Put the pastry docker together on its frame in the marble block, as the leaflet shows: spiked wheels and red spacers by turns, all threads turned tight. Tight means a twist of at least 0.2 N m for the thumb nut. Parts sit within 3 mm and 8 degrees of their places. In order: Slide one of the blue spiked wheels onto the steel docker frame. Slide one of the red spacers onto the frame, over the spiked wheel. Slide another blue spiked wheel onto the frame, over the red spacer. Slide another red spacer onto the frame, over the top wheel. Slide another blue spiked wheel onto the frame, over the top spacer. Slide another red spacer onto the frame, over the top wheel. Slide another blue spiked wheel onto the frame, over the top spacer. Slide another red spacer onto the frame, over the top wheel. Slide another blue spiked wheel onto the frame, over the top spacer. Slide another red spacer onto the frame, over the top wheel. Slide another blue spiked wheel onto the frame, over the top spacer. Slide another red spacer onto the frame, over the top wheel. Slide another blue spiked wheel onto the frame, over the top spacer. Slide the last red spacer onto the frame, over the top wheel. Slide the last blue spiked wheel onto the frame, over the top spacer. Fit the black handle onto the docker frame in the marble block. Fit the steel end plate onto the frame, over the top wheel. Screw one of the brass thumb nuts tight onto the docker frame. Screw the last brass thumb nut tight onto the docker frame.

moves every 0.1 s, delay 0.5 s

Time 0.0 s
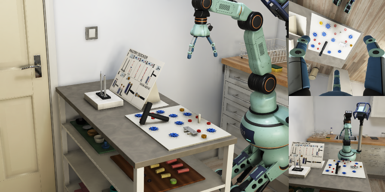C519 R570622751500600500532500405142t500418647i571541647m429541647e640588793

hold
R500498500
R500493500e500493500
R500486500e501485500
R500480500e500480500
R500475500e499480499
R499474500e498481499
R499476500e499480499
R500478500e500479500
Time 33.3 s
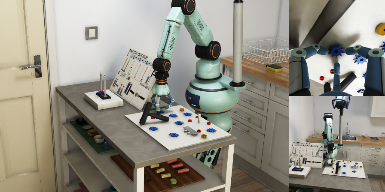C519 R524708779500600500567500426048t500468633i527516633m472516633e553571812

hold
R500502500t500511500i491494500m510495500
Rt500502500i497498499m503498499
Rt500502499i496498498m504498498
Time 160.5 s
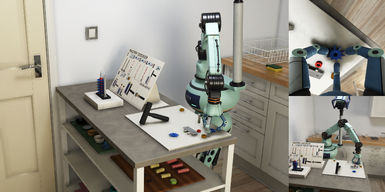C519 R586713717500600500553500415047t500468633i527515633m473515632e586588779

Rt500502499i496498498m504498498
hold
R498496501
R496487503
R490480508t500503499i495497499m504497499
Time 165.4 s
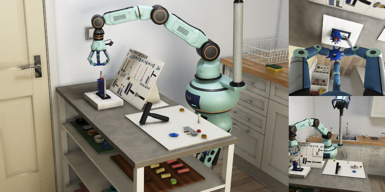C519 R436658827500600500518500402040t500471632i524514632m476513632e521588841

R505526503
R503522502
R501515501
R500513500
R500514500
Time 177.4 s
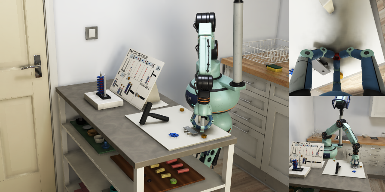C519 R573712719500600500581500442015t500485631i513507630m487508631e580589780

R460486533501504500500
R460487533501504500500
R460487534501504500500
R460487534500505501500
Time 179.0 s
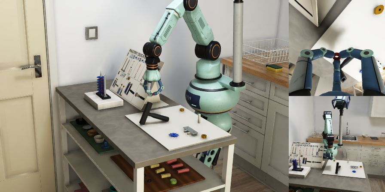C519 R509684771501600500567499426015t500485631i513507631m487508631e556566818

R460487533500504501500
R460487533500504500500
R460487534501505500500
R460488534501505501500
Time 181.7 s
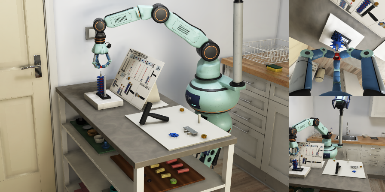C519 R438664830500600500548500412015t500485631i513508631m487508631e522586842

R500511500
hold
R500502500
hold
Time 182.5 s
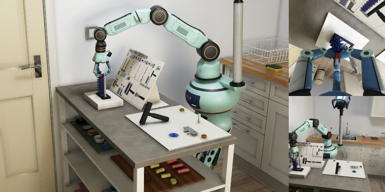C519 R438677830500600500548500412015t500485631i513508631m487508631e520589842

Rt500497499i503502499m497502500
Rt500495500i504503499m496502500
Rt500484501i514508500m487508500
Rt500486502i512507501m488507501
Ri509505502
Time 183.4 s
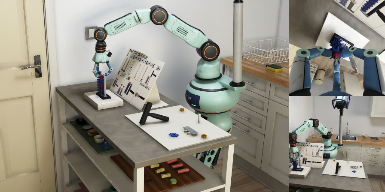C519 R438677830500600500548500412034t500474632i521513631m479512632e520589842

R501479499
R503474496
R506473492
R511476485
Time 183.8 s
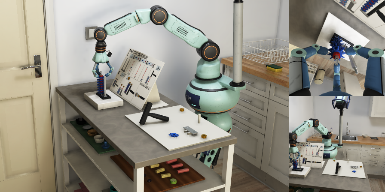C519 R438677830500600500548500412048t500468633i527516633m473516633e520589842

R516482479
R520491473
R524498468
R528503462500501499500
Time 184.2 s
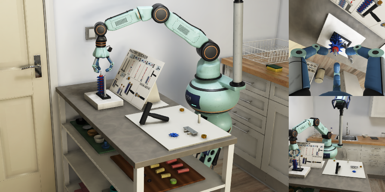C519 R439667829500600500548500412047t500468632i527516633m472516633e522586842

R531507459
R532509457500501500500
R533509456
R534509456
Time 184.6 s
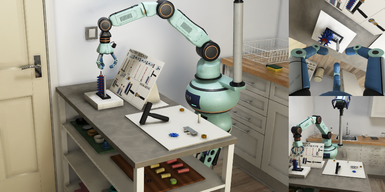C519 R447661819499600500548500412047t500468632i527516633m472516633e528580839

R533509456499501500500
R532509457
R532509457500501499500
R532509457
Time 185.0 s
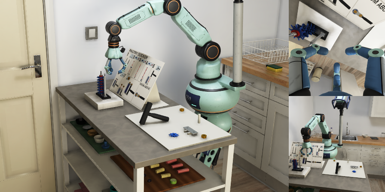C519 R461664801500600500547501411047t500468632i527516633m472516633e536574832

R533510456
R533509456499501500500
R532509457
R532509458
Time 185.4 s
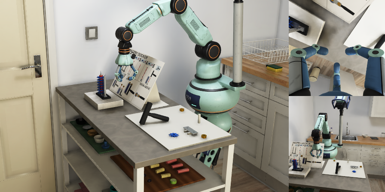C519 R476668782499600500545501411047t500468632i527516633m472516633e543571824

R532509457500501499500
R533509456
R533510457499501500500
R532509457
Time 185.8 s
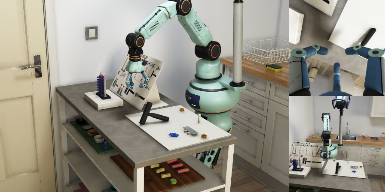C519 R491672763499600500544501410047t500468632i527516633m472516633e548572816

R532509457
R532509457499501500500
R533510457
R531510459
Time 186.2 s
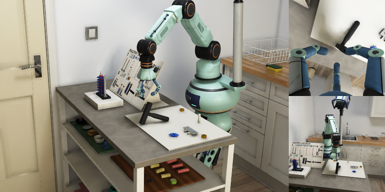C519 R506677744500600501543501410047t500468632i527516633m472516633e553575806

R530512460500501499500
R527516465
R522520471499500500500
R517523478
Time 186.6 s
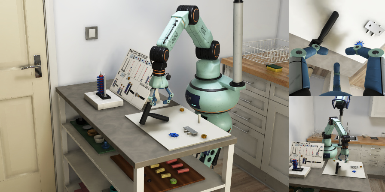C519 R520681725499600500542501409047t500468632i527516633m472516633e558581795

R512528483
R507534489
R503536495
R501529499
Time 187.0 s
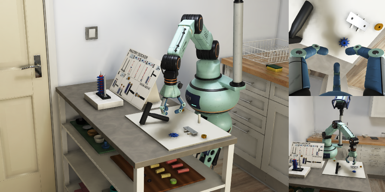C519 R533687709500600501541501409047t500468632i527516633m472516633e563591784

R500519500
R500511501
R500505500
R500501500
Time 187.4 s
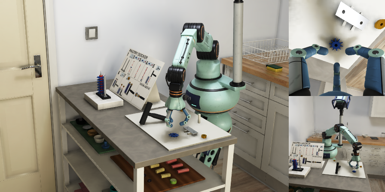C519 R538700702500600501541500409047t500468632i527516633m472516633e564601777

hold
hold
hold
R500506501
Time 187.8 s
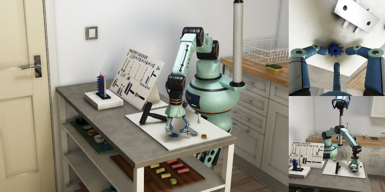C519 R538708702500600500541500409047t500468632i527516633m472516633e564606775

R499512502
R499513501
R500511500
R500506500
hold
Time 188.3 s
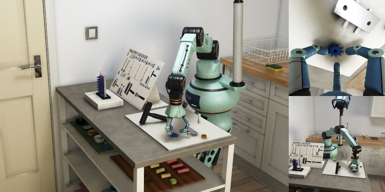C519 R538708702500600500541500409047t500468632i527516633m472516633e564606775

hold
Rt500511500i491494500m510495500
Rt500502500i498498499m503499499
Rt500502499i496497498m504498498
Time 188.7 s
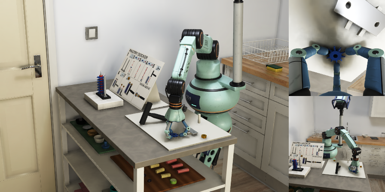C519 R538713702500600500541500409047t500468632i527516632m473515632e563609774

hold
R500496500
R500486500
R500473500t500504499i495498499m504497499
R500462500i495497498m505497498
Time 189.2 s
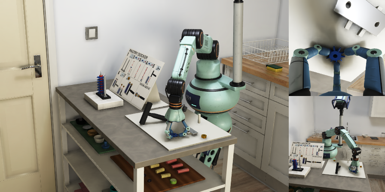C519 R538713703500600500541500409041t500472633i525514633m475514633e563609774

R498458502t500505499i494497498m506497498
R496462505t500505498i493496497m507496497
R491467510
R487473517t500506497i492495496m508495496
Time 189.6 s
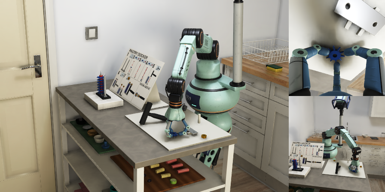C519 R538710703500600500541500409041t500471632i524514631m476514631e564607775

R482477523
R479482527
R474486533501499500500
R470489538
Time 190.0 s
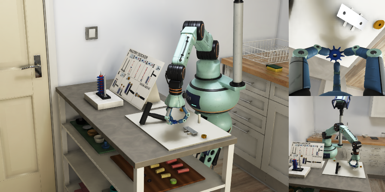C519 R537693704500600499541500409040t500471632i524514632m476514632e564598779

R468491541
R468491541500499500500
R468491541
R468491541501499500500
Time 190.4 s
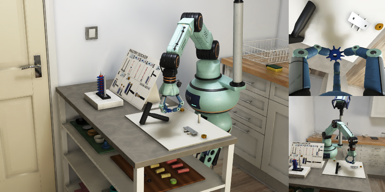C519 R529683713500600499541499409040t500471632i524514632m476514632e562588787

R467491542
R467491542501499500500
R467492542
R467492542
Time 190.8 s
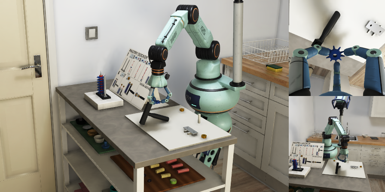C519 R515679730500600499543499410040t500471632i524514632m476514632e557580798

R468492541500499500500
R468491540
R467491542
R468492541501499500500
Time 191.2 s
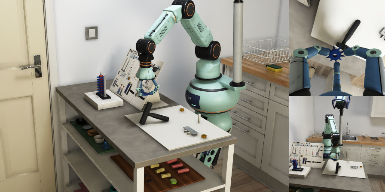C519 R501675748500600500544500410040t500471632i524514632m476514632e552575808

R467492542
R468492541
R467491542501499501500
R467491541
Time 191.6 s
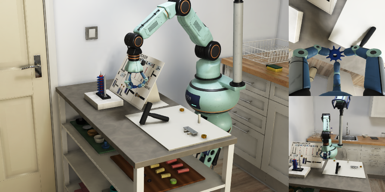C519 R486671766500600499545499411040t500471632i524514632m476514632e547572817

R467492541
R467492542500499500500
R467492542
R467491542
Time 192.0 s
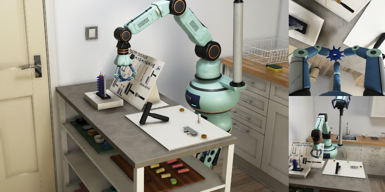C519 R471667785501600500546499411040t500471632i524514632m476514632e541573824

R469492539
R471493537
R476494530
R484496521
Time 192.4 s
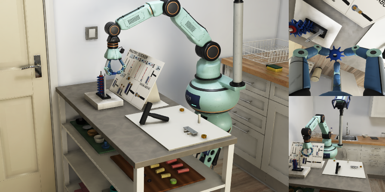C519 R456664803500600500547500412040t500471632i524514632m476514632e534576831

R491498512
R496499505
hold
R500500500
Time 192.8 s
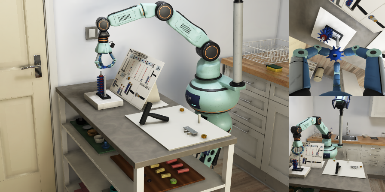C519 R442660820501600500548499412040t500471632i524514632m476514632e526583838

hold
hold
hold
hold
